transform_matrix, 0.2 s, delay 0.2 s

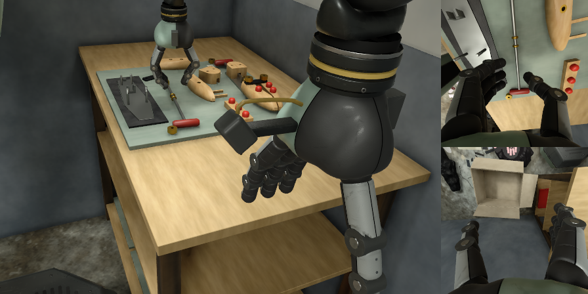R 375 -570 221, 0 0 -100, 0 100 0, 126, tips 0 -75 145, 23 74 147, 0 74 147, -23 74 147. L 468 99 94, 1 1 -100, 96 -28 0, 31, tips 0 25 145, 23 -23 147, 0 -23 146, -23 -23 146. Base. Camera 182 -767 467, 38 76 -53, 91 -41 6
right matrix: -1.000 0.000 -0.002 0.375 0.000 1.000 0.001 -0.570 0.002 0.001 -1.000 0.221; gripper: 0.126; thumb: 0.000 -0.075 0.145; index: 0.023 0.074 0.147; middle: 0.000 0.074 0.147; ring: -0.023 0.074 0.147
left matrix: 0.285 0.959 0.005 0.468 0.958 -0.285 0.010 0.099 0.011 0.002 -1.000 0.094; gripper: 0.031; thumb: 0.000 0.025 0.145; index: 0.023 -0.023 0.147; middle: 0.000 -0.023 0.146; ring: -0.023 -0.023 0.146
base: 0.000 0.000 0.000

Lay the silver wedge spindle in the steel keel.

right matrix: -1.000 0.000 -0.003 0.375 0.000 1.000 0.001 -0.570 0.003 0.001 -1.000 0.220
left matrix: 0.285 0.959 0.004 0.469 0.958 -0.285 0.011 0.100 0.011 0.000 -1.000 0.096; gripper: 0.030; ring: -0.023 -0.023 0.147
